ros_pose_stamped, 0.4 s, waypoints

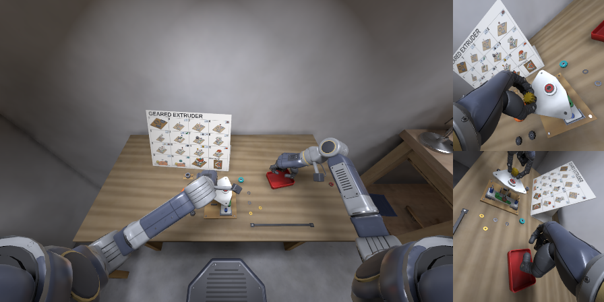R 478 -242 126, 0 0 -100, 35 94 0, 13, tips 17 27 106, 17 67 107, 6 43 74, -10 40 66, -21 39 59. L 414 56 126, 0 0 -100, -100 -1 0, 19, tips 15 -29 124, 24 -64 125, 6 -63 126, -10 -42 56, -22 -41 51. Base. Head 0 50. Camera 111 -2 733, 64 0 -77, 0 -100 0
right_pose: {position: {x: 0.4780, y: -0.2419, z: 0.1256}, orientation: {x: -0.180, y: -0.984, z: -0.001, w: 0.000}}
right_gripper: {position: 0.0125}
right_thumb: {thumb_x: 0.0172, thumb_y: 0.0275, thumb_z: 0.1060}
right_index: {index_x: 0.0174, index_y: 0.0666, index_z: 0.1074}
right_middle: {middle_x: 0.0058, middle_y: 0.0434, middle_z: 0.0738}
right_ring: {ring_x: -0.0095, ring_y: 0.0400, ring_z: 0.0656}
right_little: {little_x: -0.0214, little_y: 0.0394, little_z: 0.0594}
left_pose: {position: {x: 0.4144, y: 0.0555, z: 0.1263}, orientation: {x: -0.710, y: 0.704, z: 0.001, w: 0.001}}
left_gripper: {position: 0.0194}
left_thumb: {thumb_x: 0.0153, thumb_y: -0.0290, thumb_z: 0.1240}
left_index: {index_x: 0.0241, index_y: -0.0636, index_z: 0.1252}
left_middle: {middle_x: 0.0057, middle_y: -0.0631, middle_z: 0.1256}
left_ring: {ring_x: -0.0099, ring_y: -0.0419, ring_z: 0.0563}
left_little: {little_x: -0.0216, little_y: -0.0415, little_z: 0.0514}
base: {forward: 0.0000, left: 0.0000, turn_left: 0.000}
head: {pan: 0.000, tilt: 0.873}

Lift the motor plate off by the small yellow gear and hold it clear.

right_pose: {position: {x: 0.4563, y: -0.1649, z: 0.1148}, orientation: {x: -0.264, y: -0.965, z: -0.001, w: -0.001}}
right_gripper: {position: 0.0136}
right_thumb: {thumb_x: 0.0172, thumb_y: 0.0265, thumb_z: 0.1060}
right_index: {index_x: 0.0174, index_y: 0.0671, index_z: 0.1073}
right_middle: {middle_x: 0.0057, middle_y: 0.0435, middle_z: 0.0740}
right_ring: {ring_x: -0.0095, ring_y: 0.0400, ring_z: 0.0657}
right_little: {little_x: -0.0212, little_y: 0.0395, little_z: 0.0595}
left_pose: {position: {x: 0.4138, y: 0.0836, z: 0.1275}, orientation: {x: -0.710, y: 0.704, z: 0.000, w: 0.000}}
left_gripper: {position: 0.0045}
left_thumb: {thumb_x: 0.0173, thumb_y: -0.0551, thumb_z: 0.1145}
left_index: {index_x: 0.0218, index_y: -0.0506, index_z: 0.1210}
left_middle: {middle_x: 0.0059, middle_y: -0.0499, middle_z: 0.1202}
left_ring: {ring_x: -0.0099, ring_y: -0.0421, ring_z: 0.0560}
left_little: {little_x: -0.0212, little_y: -0.0410, little_z: 0.0518}
base: {forward: 0.0002, left: 0.0000, turn_left: 0.000}
